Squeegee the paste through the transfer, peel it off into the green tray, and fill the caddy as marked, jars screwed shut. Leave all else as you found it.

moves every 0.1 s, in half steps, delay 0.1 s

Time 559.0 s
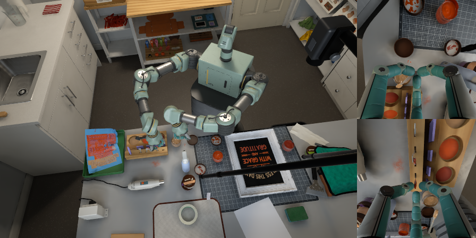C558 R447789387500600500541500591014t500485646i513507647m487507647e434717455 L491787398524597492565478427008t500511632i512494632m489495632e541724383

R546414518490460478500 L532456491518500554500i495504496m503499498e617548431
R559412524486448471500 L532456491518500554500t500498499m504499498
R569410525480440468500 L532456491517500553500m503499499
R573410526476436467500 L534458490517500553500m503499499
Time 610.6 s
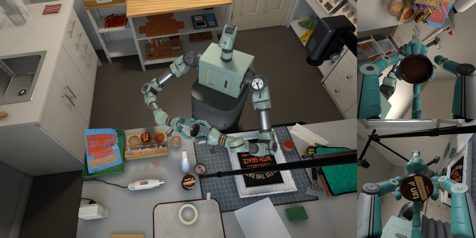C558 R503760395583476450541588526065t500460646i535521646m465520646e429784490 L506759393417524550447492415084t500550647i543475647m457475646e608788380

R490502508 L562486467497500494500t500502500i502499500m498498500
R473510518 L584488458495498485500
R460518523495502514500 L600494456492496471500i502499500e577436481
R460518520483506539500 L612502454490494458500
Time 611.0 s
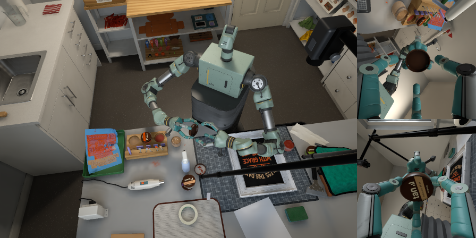C558 R500762397583476450541588526065t500460646i535521646m465520646e429784492 L517758387418530549447494415087t500552647i545475647m455474646e616784379

R468518514475508561500 L618506453486494450500
R473520508469506572500 L622508452485492446500
R475522507470500575500e462416500 L622510452485490446500
R475522507470496575500e467416494 L622510452485490446500
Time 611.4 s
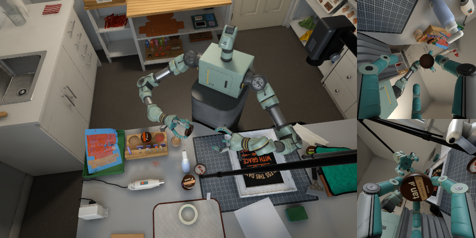C558 R494766399586499448507599510065t500460646i535521646m465520646e423775496 L539760378429557541451502413088t500552647i545474647m455474646e632767377

R475524507470490575500e473420491 L621510450483488447500
R476524505470486575500 L619510452483488447500
R476524505471480574500 L621512453481486447500
R476524505472476572500 L620512455479486449500
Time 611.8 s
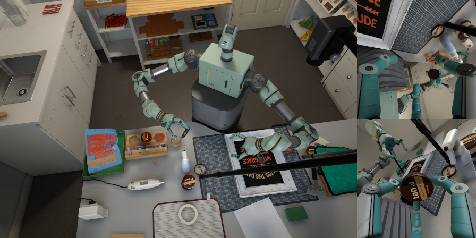C558 R490772400582529451461592490065t500460646i535521646m465520646e418761495 L561763368450581530460508409088t500552647i545474647m455474646e645751378

R476524505475472572500 L597508464482488457500
R476524505476468570500 L556504480
R478524507479464570500 L520500493
R476526505481460569500
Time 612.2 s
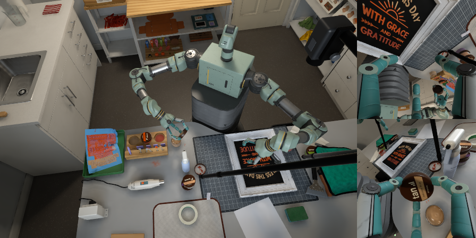C558 R485778400571556458430563466065t500460646i535521646m465520646e416750491 L577766362468593520467509406088t500552647i545474647m455474646e651741382

R478524504483456566500
R479524505486452563500
R479524505490450561500
R479526505493448561500
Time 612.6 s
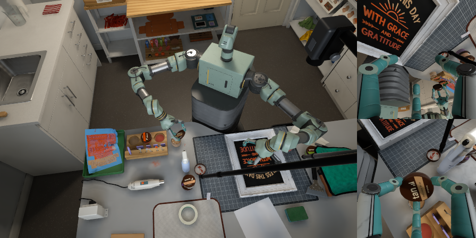C558 R480784401554578469425528440065t500460646i535521646m465520646e417740484 L577766362468593519467508406088t500552647i545474647m455474646e651741382

R479526505497444560500
R479526505500442557500e528436439
R478526504505440554500e532440438
R478526504508438551500
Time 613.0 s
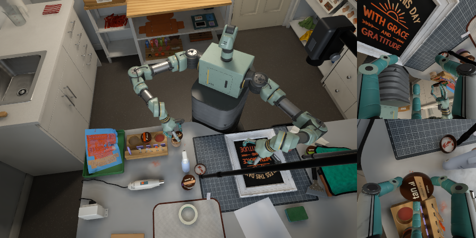C558 R476789402531593482445502416065t500460646i535521646m465520646e420730474 L577766362468593519467508406088t500552647i545474647m455474646e651741382

R479528505512436549500
R480526504516438545500
R485520505514450535500
R489512503510470522500
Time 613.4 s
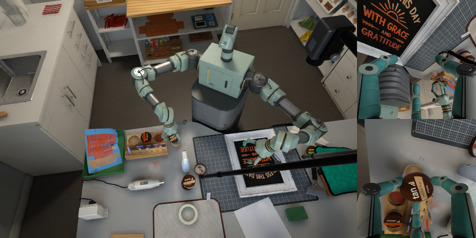C558 R471795403506600497482498402065t500460646i535521646m465520646e428721463 L577766362468593519467508406088t500552647i545474647m455474646e651741382

R496504504505486510500
hold
Rt500525492m532483486
hold
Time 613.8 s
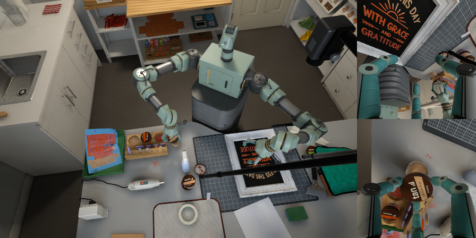C558 R470796403500600501491501400065t500460646i535521646m465520646e431718459 L577766362468593519467508406088t500552647i545474647m455474646e651741381

hold
hold
hold
hold
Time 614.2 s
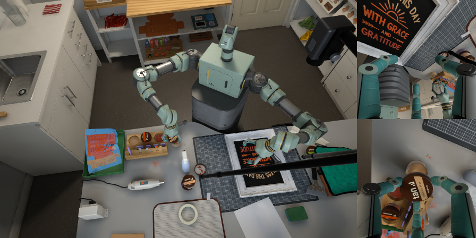C558 R470796403500600501491501400065t500460646i536521646m466521646e431718458 L577766362468593519467508406088t500552647i545474647m455474646e651741382

R497498503 L497498506
hold
hold
hold
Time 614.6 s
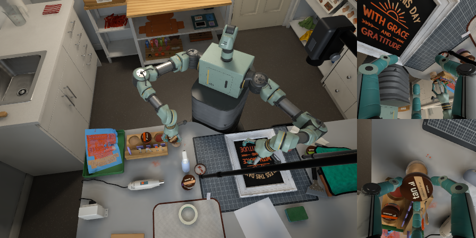C558 R470796403500600501491501400065t500460646i536521646m466521646e431718459 L577766362468593519467509406088t500552647i545474647m455474646e651741382

R506512514485500505500t500529490i464479483m536480483
R515526522472500510500t500531488i461477480m538478480
R521536530464500510500t500532487i460477479m539478479
R521536527465500509500 L499496504
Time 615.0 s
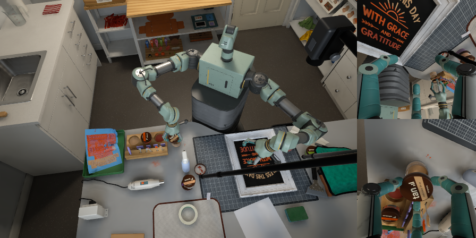C558 R471799405496599490491490401064t500461646i535521646m466521646e429719461 L577766362468593520467509406088t500552647i545474647m455474646e651741381

R515532516476500505500t500531488m539477479
R507526504
R500516494497500500500
R497508489
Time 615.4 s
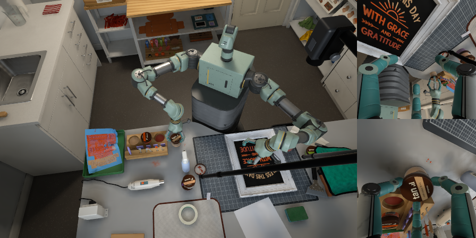C558 R474805407493597477492477403064t500461645i535521646m466521646e427724463 L577766362468593519467508406088t500552647i545474647m455474646e651741381

R497502489508500497500
R495500490518500495500
R497502494522500493500
R497502497521500492500
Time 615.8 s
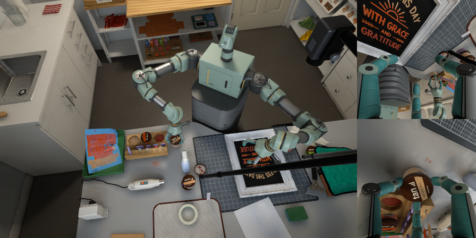C558 R473806405495599484491483402064t500461645i535521646m466521646e428725461 L577766362468593519467508406088t500552647i545474647m455474646e651741381

R496504499518498484500
R496502499515498478500
R494502497519500482500
R497500497525500493500
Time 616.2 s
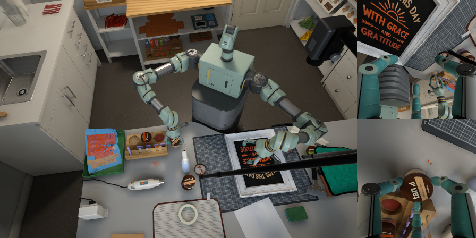C558 R473807404505600495491496400064t500461645i535521646m465521646e429726460 L577766362468593519467508406088t500552647i545474647m455474646e651741381

R503500497523500510500
R507498498514500521500
R507498504498500526500
R505498507484498521500
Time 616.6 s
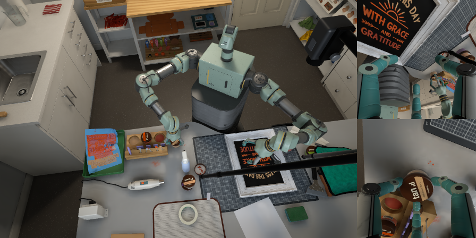C558 R473807403499600507491507401064t500461645i535521646m465521646e434725454 L577766362468593519467509406088t500552647i545474647m455474646e651741381

R499498510476498505500
R495498509477500493500
R496500504492500488500
R497502500508500488500
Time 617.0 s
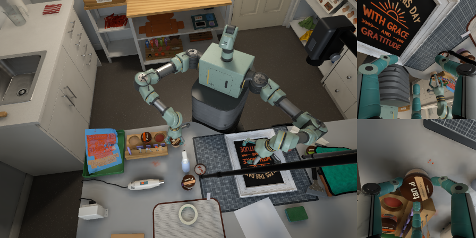C558 R473808404496600495491494401064t500461645i535521646m465521646e432724456 L577766362468593519467508406088t500552647i545474647m455474646e651741381

R500502497512500492500m540478478
R501504499
R500508503
R499510504
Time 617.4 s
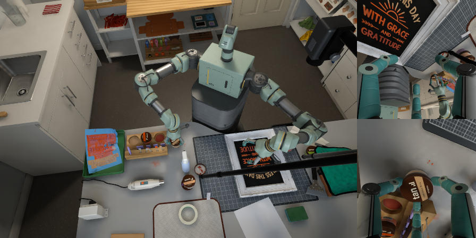C558 R473808404500600500491500400064t500461645i535521646m466521646e432725456 L577766362468593520467509406088t500552647i545474647m455474646e651741381

R499506504
Ri460476479m538479480
hold
hold
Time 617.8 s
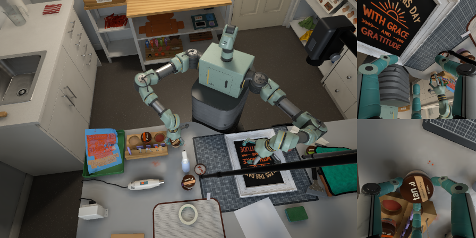C558 R473809404500600499491500400063t500461645i535521646m467520645e432726456 L577766362468593519467508406088t500552647i545474647m455474646e651741381

R500510503
R499516501501508501500
R500516503501544501500
R500516503501588501500
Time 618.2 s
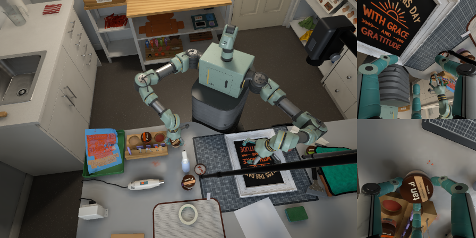C558 R473809404500600499488499401063t500461645i535520646m467520645e432726456 L577766362468593519467508406088t500552647i545474647m455474646e651741381

R500516503503620500500i461477480m537477481
R499512504501622499500
R499490504501586499500
R500468503
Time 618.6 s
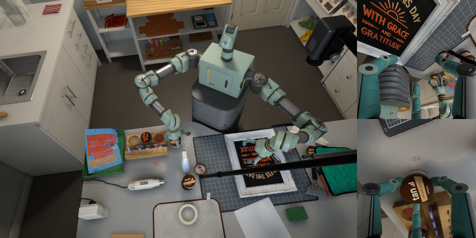C558 R473809404500600499429500430063t500460645i535520645m466519645e431729456 L577766362468593519467508406088t500552647i545474647m455474646e651742381

R507448504501510501500
R521440503500494500500
R550456505500482500500
R575478504500470500500
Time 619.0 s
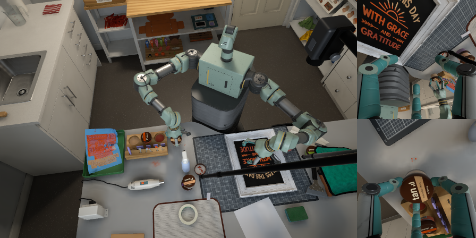C558 R475801404500600500424500435063t500461645i534521646m466519645e431725456 L577766362468593519467509406088t500552647i545474647m455474646e651741381

R592492503500462500500
R598496502500458500500m539479480 L499498501
R598496502500458500500
R599496504500458500500
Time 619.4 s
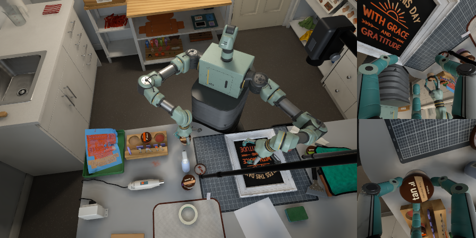C558 R492800404500600500441500419063t500461645i535521646m466519645e438723449 L577766362468593520467509406088t500552647i545474647m455474646e651741381

R598496502500460500500
R592498503499462499500
R568510502499472499500
R540524504499482499500
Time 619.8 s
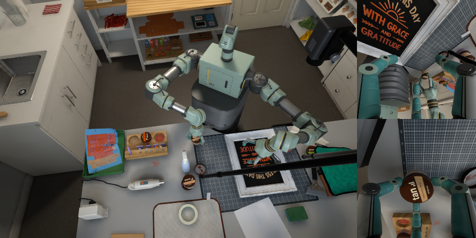C558 R509800404499600500462500407063t500461645i535521646m466520645e449722439 L577766362468593519467508406088t500552647i545474647m455474646e651741381

R516538504
R503542503
R500542503
R500536503500508500500e501536496
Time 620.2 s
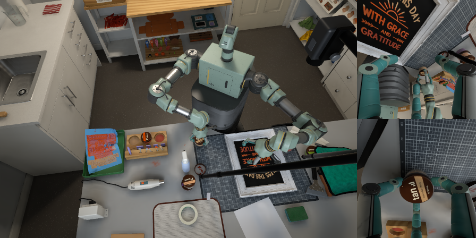C558 R512807404500600500467500405063t500461645i535521646m466520645e453726436 L577766362468593519467508406088t500552647i545474647m455474646e651741381

R500522503500546500500e500542497
R500520503501588499500
R499520501501620499500
R499520501501630499500
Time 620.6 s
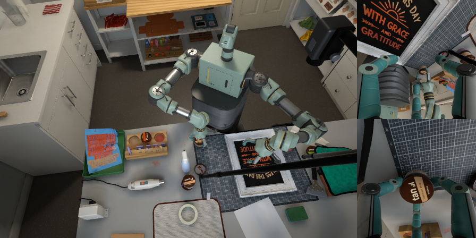C558 R513808404500600499439499421063t500461645i534521645m466520645e452731436 L577765362468593519467508406088t500552647i545474647m455474646e651741381

R499520501503632500500
R499520501501632499500
R499518501500632500500
R499518501500632500500e497560506
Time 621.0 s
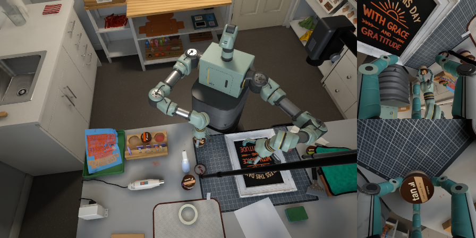C558 R513809404500600500401500490063t500461645i534521645m466520645e452737436 L577766362468593519467508406088t500552647i545474647m455474646e651741381

R499518501501632499500
R497518503501634499500
R497518503500634500500
R497518503500632500500
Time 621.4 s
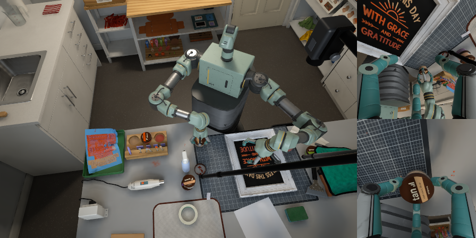C558 R513809404500600500424500565063t500461645i535521645m466520645e451745437 L577766362468593519467508406088t500552647i545474647m455474646e651742381

R497518503500632500500e505562510
R497518503500632500500e506566511
R497522503500634500500
R497528503500634500500e508552510
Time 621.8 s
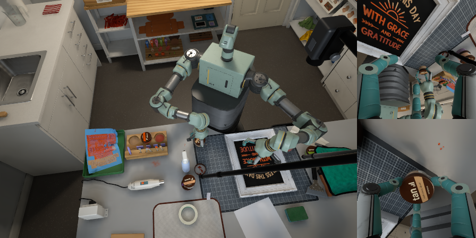C558 R513809404500600500495500600063t500461645i535521645m467520645e452753438 L577766362468593519467508406088t500552647i545474647m455474646e651741381

R496534504500632500500e506540508
R496538504500632500500e500528508
R496540504500632500500e505530507
R495542506501634501500m536477482e500528508
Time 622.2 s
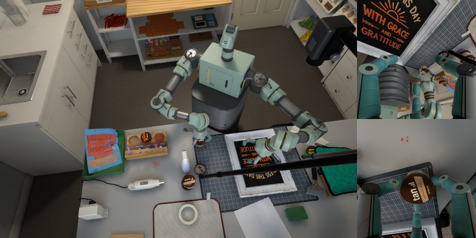C558 R513809403500600499569500572063t500461645i536520645m468521644e452758439 L577765362468593519467508406088t500552647i545474647m455474646e651741381

R496542507503634500500e503532508
R495542509503634500500e500528508
R496540510503634500500e500526508
R496540513501628499500e502534510
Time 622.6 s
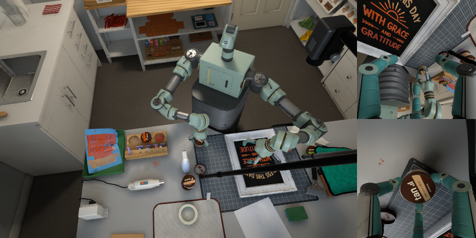C558 R513810403500600499600500500064t500460645i542514644m474524643e453758439 L577766362468593519467508406088t500552647i545474647m455474646e651742381

R499540513501592499500
Ri453485482m527475485
hold
hold
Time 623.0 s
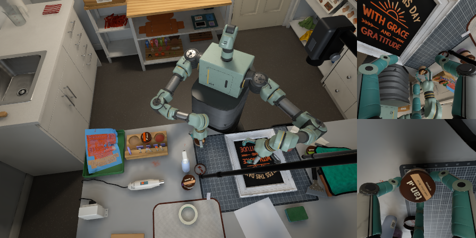C558 R512810403499600500589500455064t500459645i544512643m477524642e452758439 L577766362468593519467508406088t500552647i545474647m455474646e651742381

hold
hold
hold
hold
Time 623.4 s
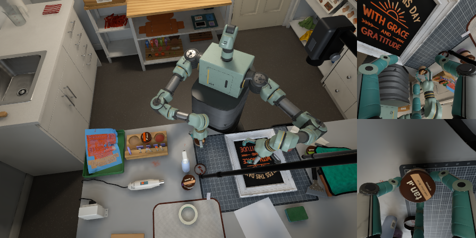C558 R512810403499600500589501455064t500459645i544512643m477524642e453758439 L577766362468593519467508406088t500552647i545474647m455474646e651742381

R500516506
R499494504
R499468501t500532489i453486483m525475486
R499442501
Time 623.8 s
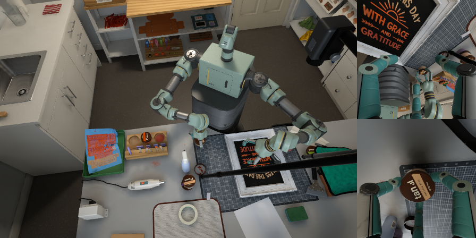C558 R512809403500600501589501454064t500460645i542515645m474523644e453758439 L577766362468593520467509406088t500552647i545474647m455474646e651742381

R497420503t500530490i459480482m532477482
R492418506i462478482m536479480 L506498508499500499500t500499500i499500500m501501500
R473430506500494500500 L536512520496500496500t500495500i494503500m506504500
R449446505500486500500i462477482m536480480 L571526535492500490500t500499500i499500500m501501500
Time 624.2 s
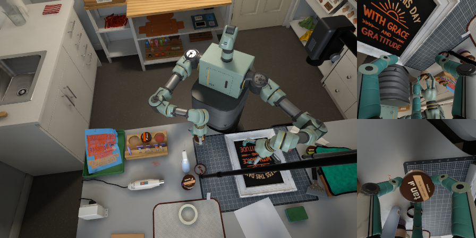C558 R511797403500600500588500453064t500460645i539518645m470522645e452750437 L578766362468593519467508406087t500552647i545474647m455474646e651742381

R420468505500476500500 L598538546491500486500
R396484508500468500500 L610542551491502486500i502499500
R379496509500464500500 L613542554491502486500
R374498507500464500500m533480482 L613542554492502485500
